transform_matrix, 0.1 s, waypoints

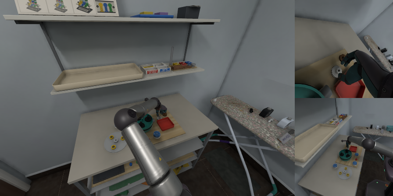R 658 -231 67, 1 0 -100, 47 -88 0, 30, tips 15 24 124, 24 69 125, 7 70 125, -10 40 66, -22 39 59. Base. Camera 26 124 741, 77 -29 -57, -35 -94 0
matrix: 0.881 0.474 0.006 0.658 0.474 -0.881 0.001 -0.231 0.006 0.002 -1.000 0.067; gripper: 0.030; thumb: 0.015 0.024 0.124; index: 0.024 0.069 0.125; middle: 0.007 0.070 0.125; ring: -0.010 0.040 0.066; little: -0.022 0.039 0.059
base: 0.000 0.000 0.000

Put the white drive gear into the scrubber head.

matrix: 0.885 0.465 0.004 0.658 0.465 -0.885 0.000 -0.231 0.004 0.001 -1.000 0.066; gripper: 0.031; little: -0.021 0.039 0.058
base: -0.001 0.000 0.000
